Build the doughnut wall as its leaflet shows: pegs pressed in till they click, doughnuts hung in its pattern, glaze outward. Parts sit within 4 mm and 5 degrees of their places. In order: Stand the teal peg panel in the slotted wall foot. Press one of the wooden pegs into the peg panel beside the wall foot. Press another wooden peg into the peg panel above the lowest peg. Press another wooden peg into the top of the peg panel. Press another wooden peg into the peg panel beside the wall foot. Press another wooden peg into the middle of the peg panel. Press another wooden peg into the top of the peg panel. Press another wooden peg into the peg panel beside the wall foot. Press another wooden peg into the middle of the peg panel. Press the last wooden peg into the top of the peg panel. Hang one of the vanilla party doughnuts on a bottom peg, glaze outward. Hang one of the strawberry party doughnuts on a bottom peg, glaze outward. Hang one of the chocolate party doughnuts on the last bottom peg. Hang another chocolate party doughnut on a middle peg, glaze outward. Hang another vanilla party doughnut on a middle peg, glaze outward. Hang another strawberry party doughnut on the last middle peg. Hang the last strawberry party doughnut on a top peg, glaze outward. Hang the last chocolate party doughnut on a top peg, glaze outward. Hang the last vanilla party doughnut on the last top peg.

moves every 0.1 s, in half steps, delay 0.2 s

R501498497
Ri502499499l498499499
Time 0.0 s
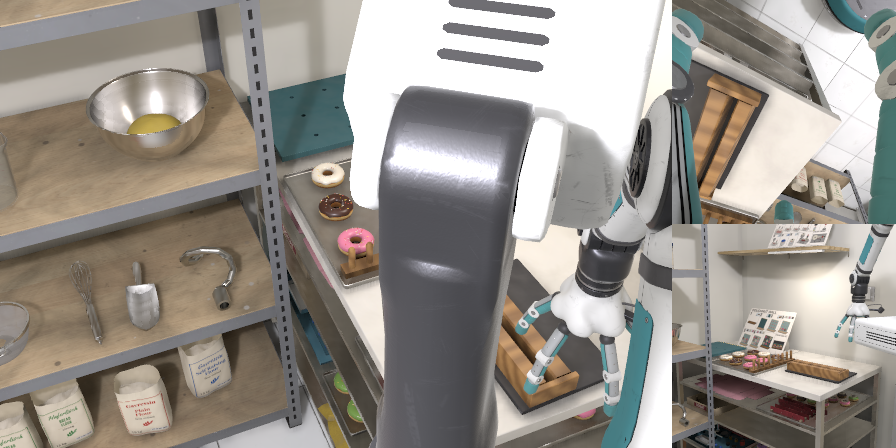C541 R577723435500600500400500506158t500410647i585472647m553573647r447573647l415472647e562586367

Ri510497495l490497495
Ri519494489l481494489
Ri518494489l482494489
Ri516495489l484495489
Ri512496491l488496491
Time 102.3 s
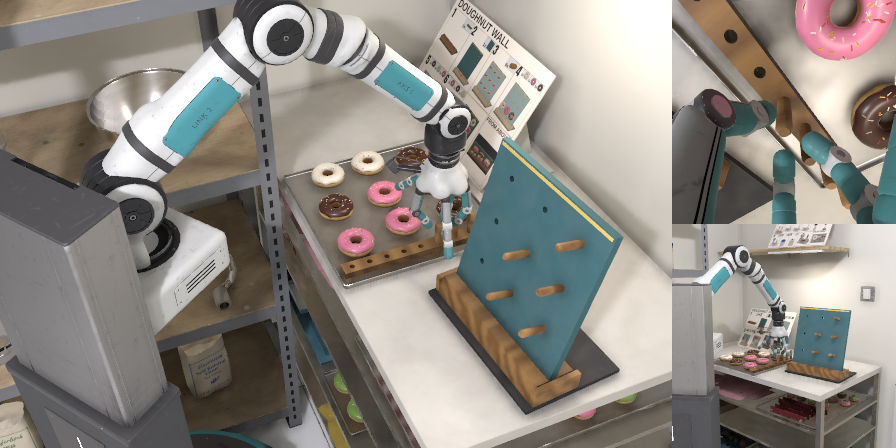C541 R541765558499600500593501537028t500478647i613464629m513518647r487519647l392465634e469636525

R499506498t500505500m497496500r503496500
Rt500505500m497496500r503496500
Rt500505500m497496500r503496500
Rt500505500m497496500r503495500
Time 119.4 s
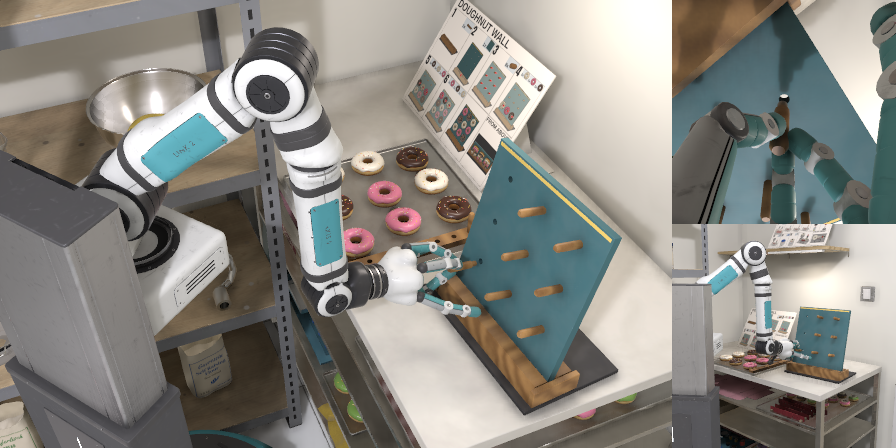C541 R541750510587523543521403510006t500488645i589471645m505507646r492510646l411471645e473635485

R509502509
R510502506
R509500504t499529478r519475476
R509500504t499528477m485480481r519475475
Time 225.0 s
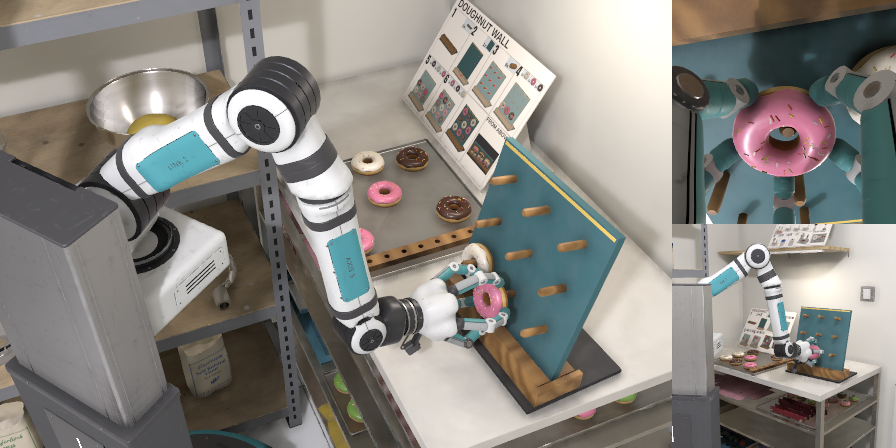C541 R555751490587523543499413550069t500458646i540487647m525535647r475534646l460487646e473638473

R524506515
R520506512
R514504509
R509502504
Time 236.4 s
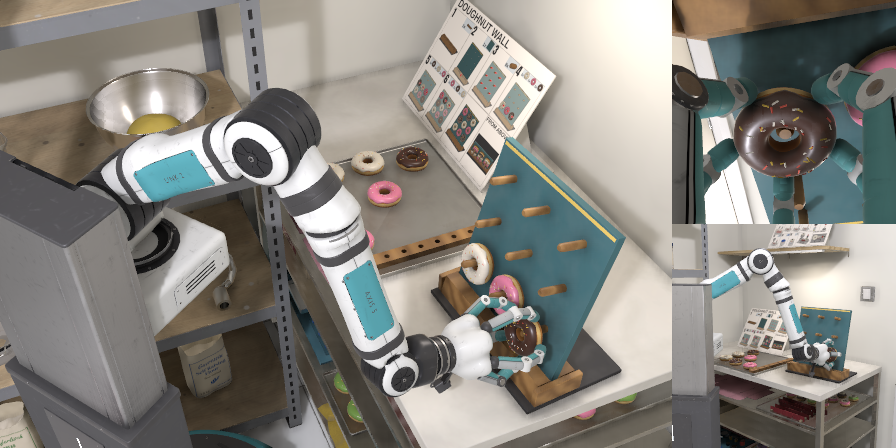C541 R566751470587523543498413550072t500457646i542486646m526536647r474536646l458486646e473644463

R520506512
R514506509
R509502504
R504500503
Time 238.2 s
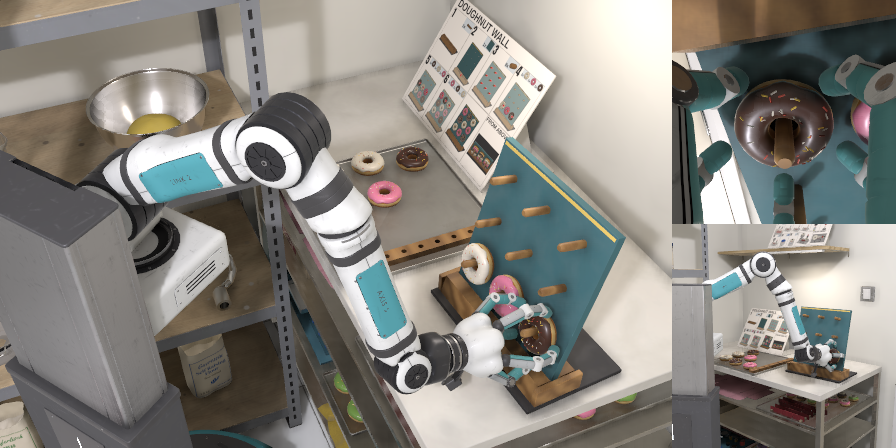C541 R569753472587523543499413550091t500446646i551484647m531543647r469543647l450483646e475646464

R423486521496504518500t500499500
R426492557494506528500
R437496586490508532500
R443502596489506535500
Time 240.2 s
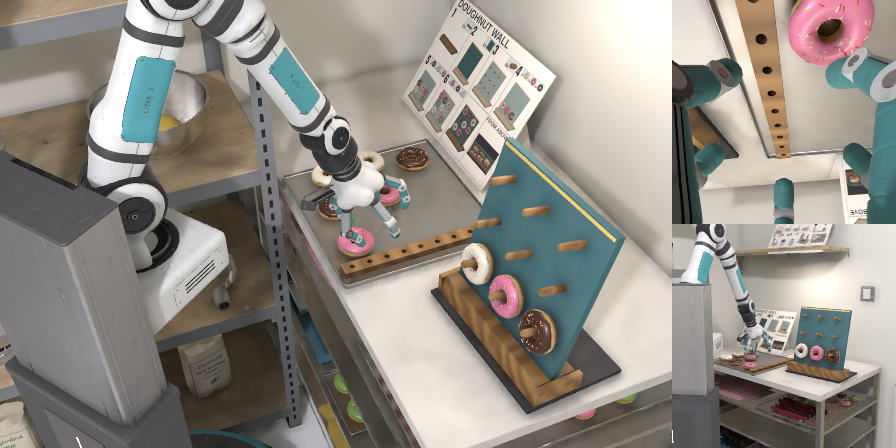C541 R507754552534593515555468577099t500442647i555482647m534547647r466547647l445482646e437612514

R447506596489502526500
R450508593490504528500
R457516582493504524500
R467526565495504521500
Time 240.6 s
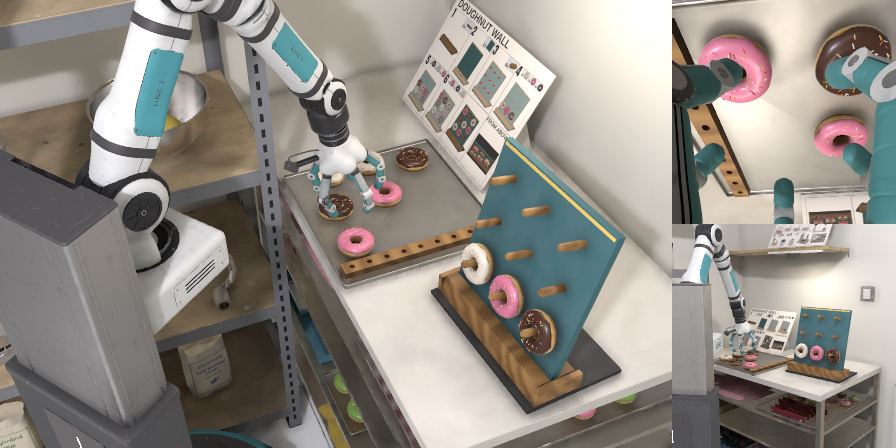C541 R495756574516599505561486578099t500442647i555482647m534547647r466547647l445482646e438615526

R480536538496502514500
R491536516
R497522504501500502500
hold
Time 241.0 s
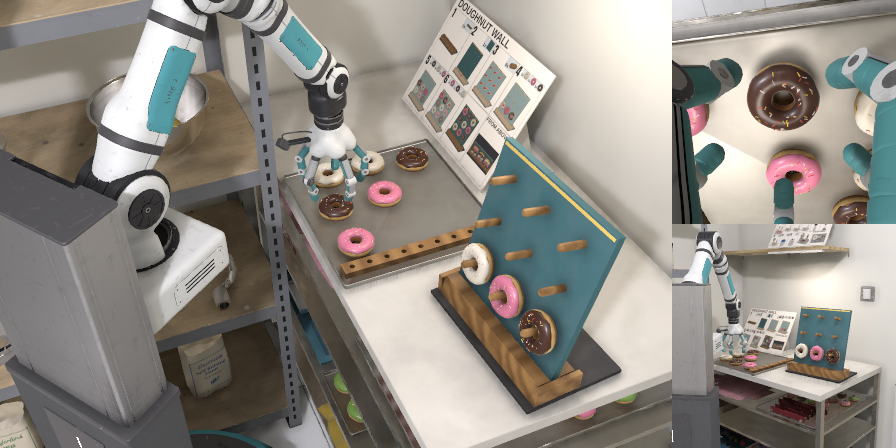C541 R487762588501600500564500577099t500442647i555482647m534547647r466547647l445482646e442622537

hold
hold
R501500497
hold
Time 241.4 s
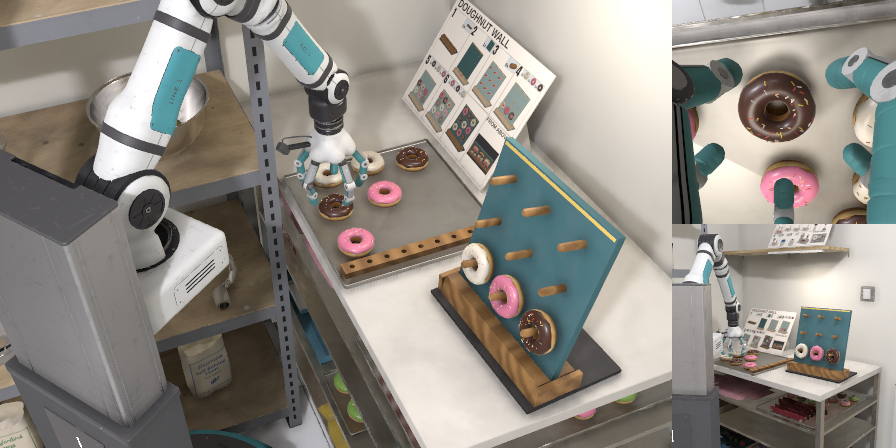C541 R487765589500600500564500577099t500442647i555482647m534547647r466547647l445482646e444624539

R504498495501502502500
R512498489501504502500
R514498488500504500500
R507498492500502500500
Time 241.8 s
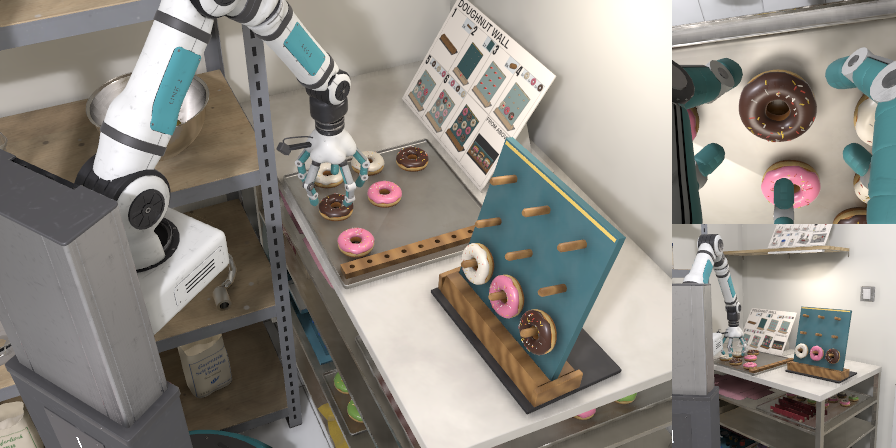C541 R488765588500600500565500576099t500442647i555482647m534547647r466547647l445482646e444624539

R501498497
hold
hold
hold
hold
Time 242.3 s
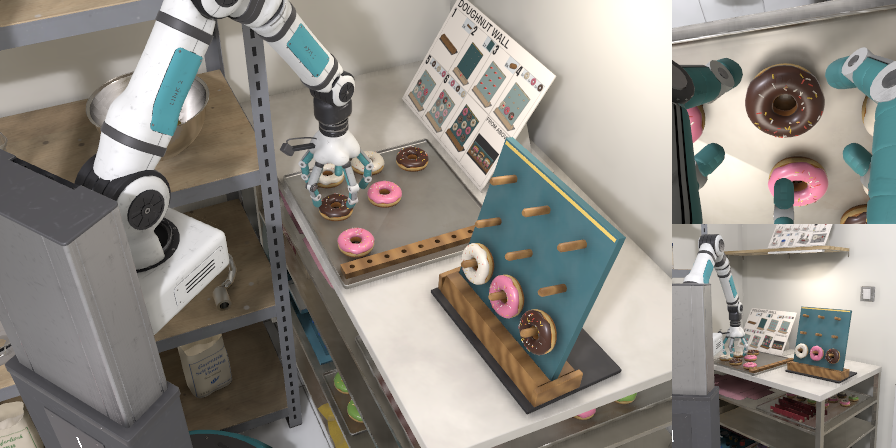C541 R489765587500600500566500575099t500442647i555482647m534547647r466547647l445482646e445624538

R500498496
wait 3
R499518498t500503500i497501500m498497500r502497500l503501500
R500538500t500505500i495501500m497496500r503496500l505502500
R500548500t500505500
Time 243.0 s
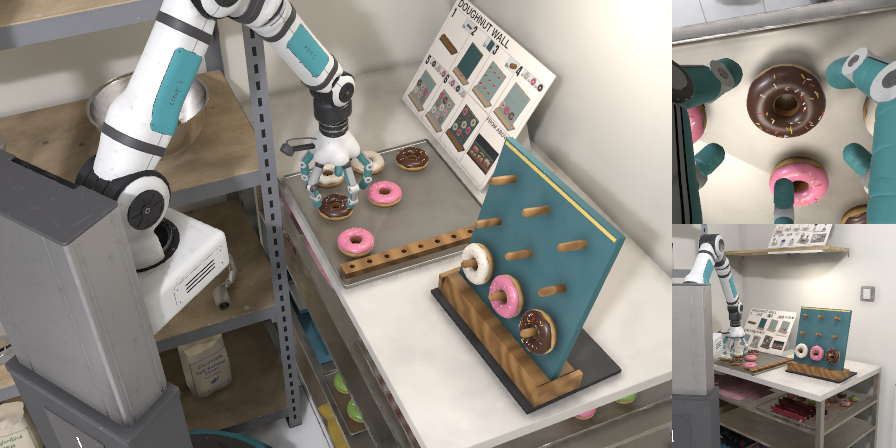C541 R489765587500600500566500575099t500442647i555482647m534547647r466547647l445482646e445624538

R500546500t500505500i495501500m497496500r503496500l505501500
R499534498t500505500i495502500m497496500r503496500l505501500
R499522498t500505500i495502500m497496500r503496500l505501500
Rt500505500i495502500m497496500r503496500l505502500
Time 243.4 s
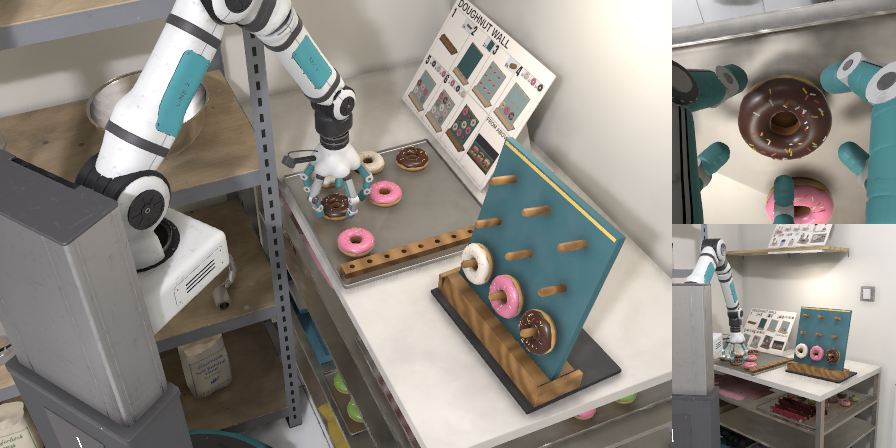C541 R489774587500600500566500575090t500447647i550483647m531543647r469543647l450484647e449629542

R498502496t500505500i495502500m497495500r503496500l505502500
Rt500506500i495502500m497495500r503496500l505502500
Rt500506500i495502500m497495500r503496500l505502500
Rt500506500i495501500m497495500r503496500l505502500
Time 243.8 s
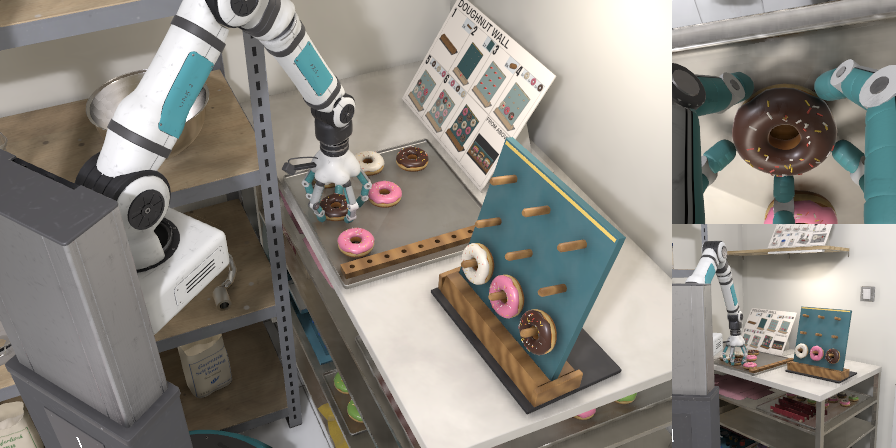C541 R489777587500600500566500575078t500454647i545486647m528538647r472538647l455485647e450631543

Rt500501500i498500500m499499500r503496500l505502500
Rt500503499i496501499m497496499r502497499l503501499
hold
R501496497
R501478497i497501499
R502456495501500497500
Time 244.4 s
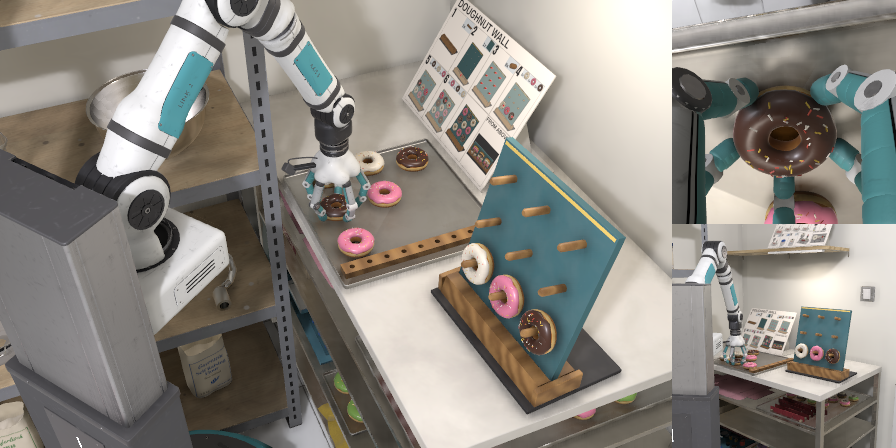C541 R489777587500600500566500575070t500458647i541487647m526535647r474535647l459487647e450631543

R508436485503500494500
R517428473508498489500
R536436453514496479500
R551450439519494472500
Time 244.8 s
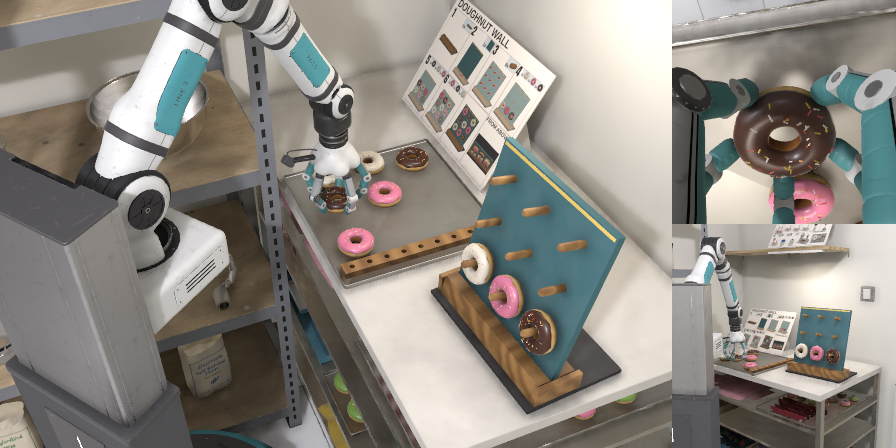C541 R490769586502600501566498575070t500458647i541487647m525535647r474535647l459487646e446626539

R559460432519496467500
R563464430519496467500
R563464430519496467500
R562464429518498466500
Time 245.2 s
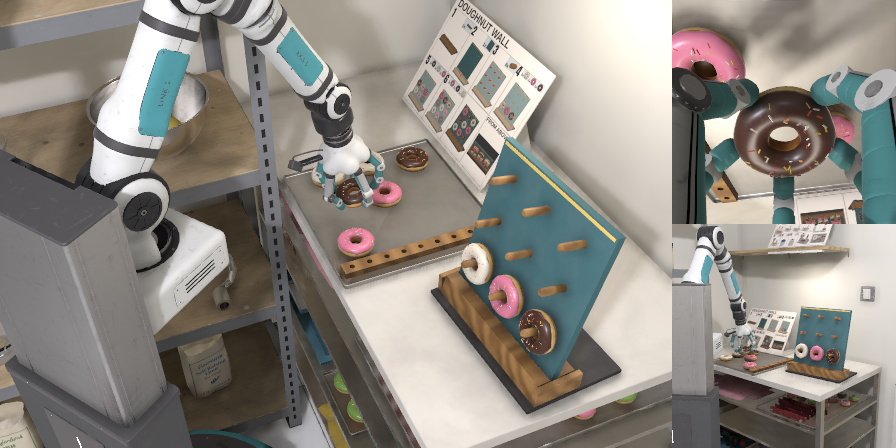C541 R500758575520597513561477576069t500458647i541487647m525535647r474535647l459487646e440616526

R560464425518498466500
R558462422518498466500
R557460415517498464500
R553460413517500464500
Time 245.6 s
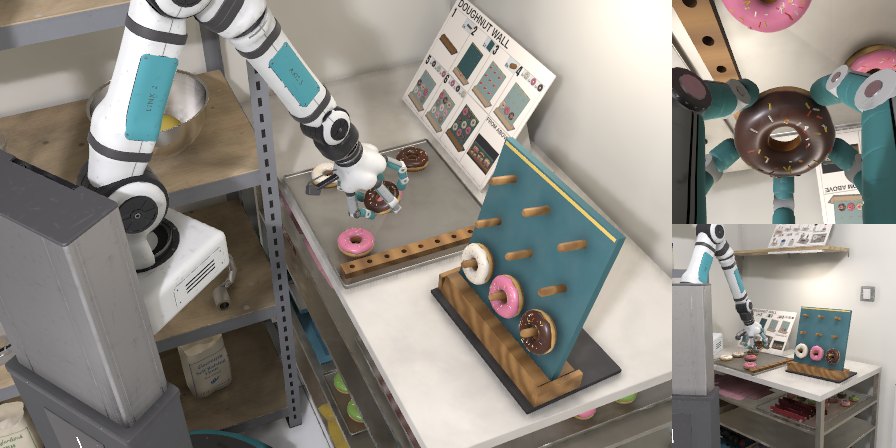C541 R513750561543586527550453573069t500458647i541487647m525535647r474535647l459487646e438612515

R545462410515502465500
R541460408515504465500
R536460406516504462500
R533462405516504462500
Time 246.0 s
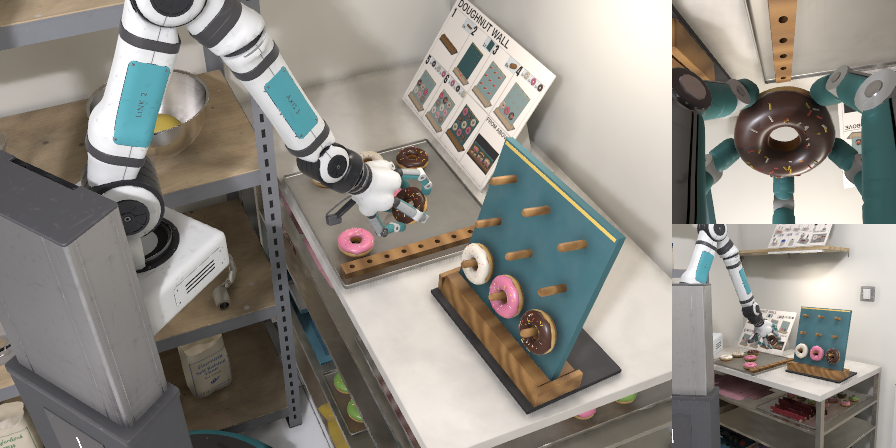C541 R525742543563569537535433566069t500458647i541487647m525534647r474535647l459487646e437610506

R532462406515504465500
R533464412513506466500
R537470426512504467500m499497499r502498499
R542478443510504472500
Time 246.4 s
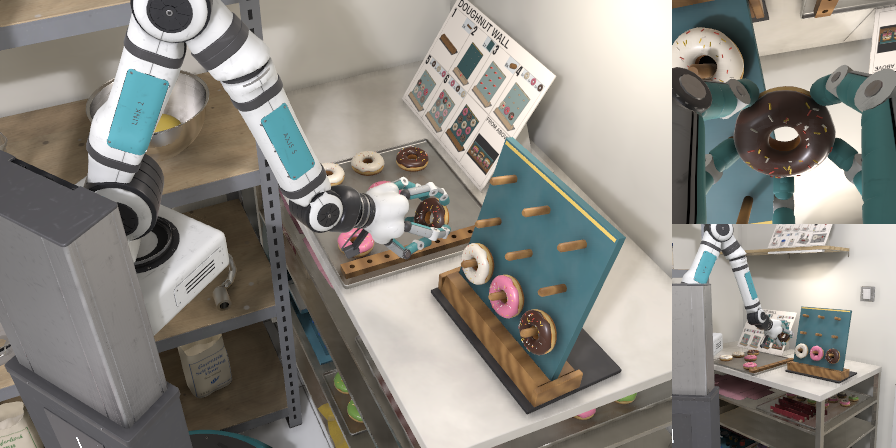C541 R532733523579545542516419557069t500458647i541487647m525534647r474535647l459487646e442612497

R545488469508502480500
R541496492505500488500
R523500501
R506500503
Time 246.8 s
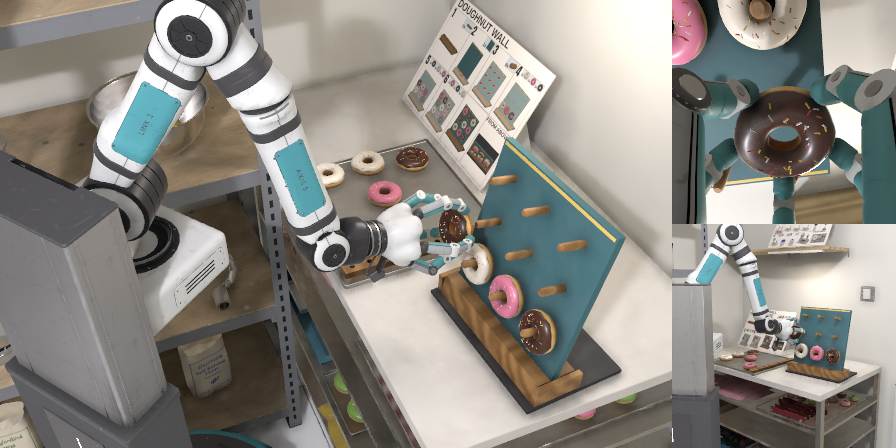C541 R541728511587525542501414550069t500458647i541487647m525534647r475535646l459487646e451617490

R498498501500502500500
hold
hold
hold
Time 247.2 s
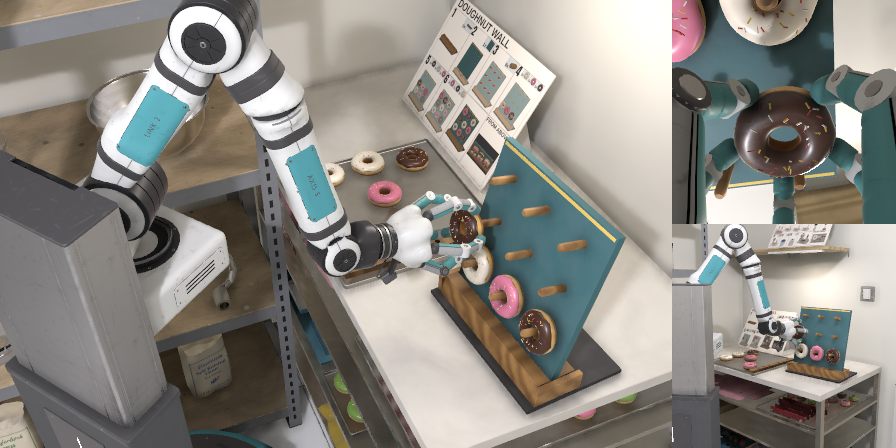C541 R545728511588523542499413550069t500458647i541487647m525534647r475535646l459487646e454618490

hold
R498500501
R496498502
hold
R498498501
hold
Rl503500499
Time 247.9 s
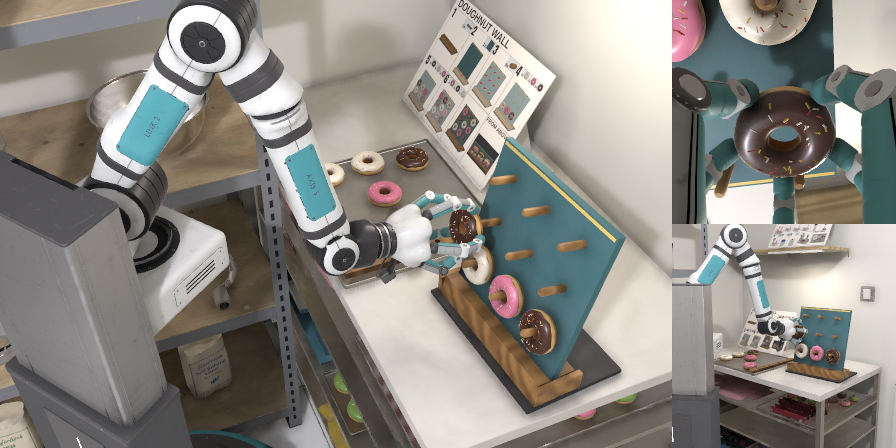C541 R545728511588523542499413550069t500458647i541487647m525534647r475535646l459487646e454618490

R505500504
R517502511499498498500
R526504515
R529506516
R528506514
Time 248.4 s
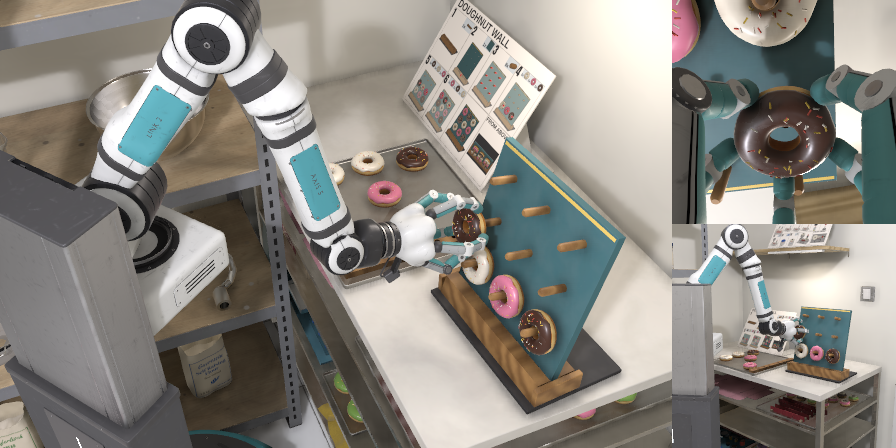C541 R547728512587523543498413550069t500458647i541487647m525534647r475535646l460486646e455619490

R528506514
R526506515
R523506513
R518504508
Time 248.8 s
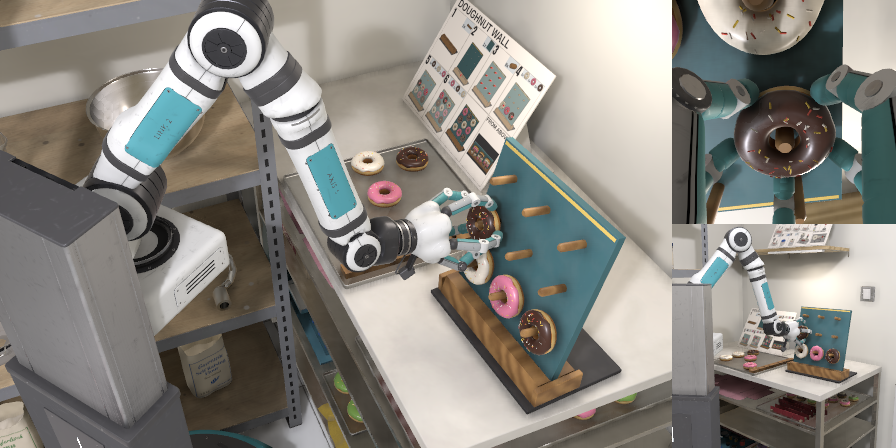C541 R554730516587523543498413550069t500458647i541487647m525534647r475535646l460486646e459621492

R512504505
R506502503
hold
hold
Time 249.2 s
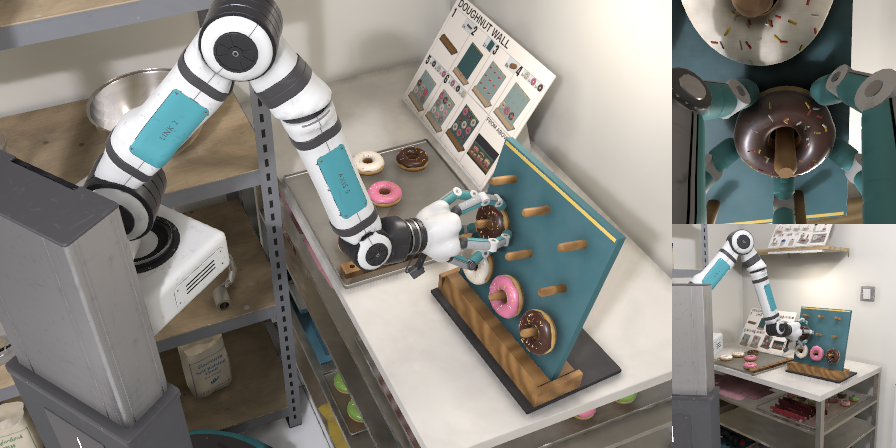C541 R558732517587523543498413550068t500458647i541487647m525534647r475535646l460486646e462623493

R498500501m499498499r501498500l501500500
R497502499t500501500i499500500m500499500r500499500
Rt500499500i501500500m500501500r500501500l499500500
R496498497r500501500
Rt500499500i501500500m501501500r499501500l499500500
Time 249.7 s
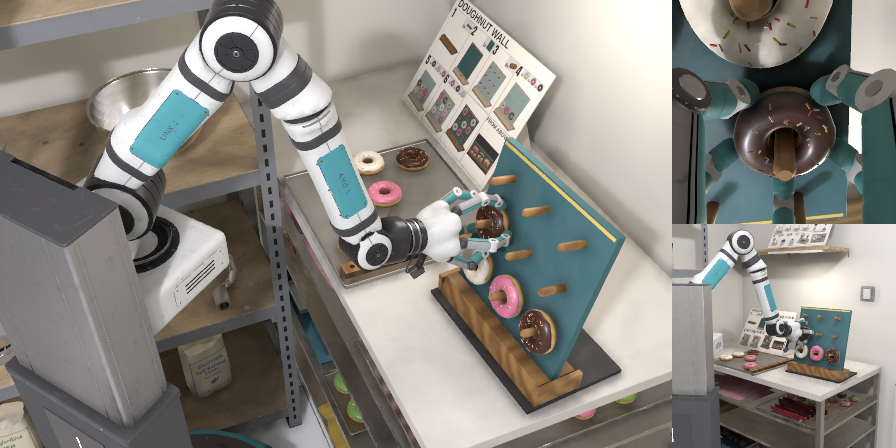C541 R557732518587523543498413550069t500458647i541487646m525534647r474535646l459486646e462624493

R495498498t500499500i501500500m501501500r499501500
R491496496t500497500i503499500m502502500r498503500l497499500
R485494492t500492500i506498500m504505500r496506500l493498500
R472490486t500490500i509497500m505507500r494508500l490497500
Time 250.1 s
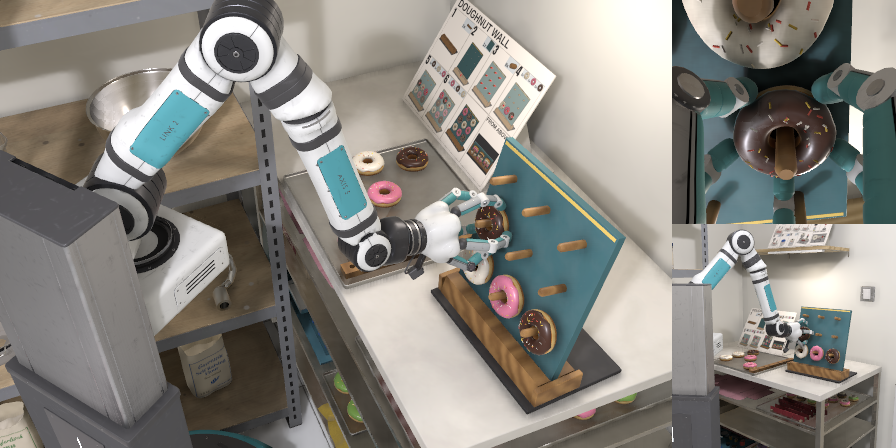C541 R557732517587523543498413550072t500457647i543486647m526536647r474536646l459486646e462624493

R458488481t500489500i511496500m506509500r493509500l488496500
R441486479499498503500t500492500m505507500
R429486486496498505500i504498500r498504500l496499501
R434494521489494513500
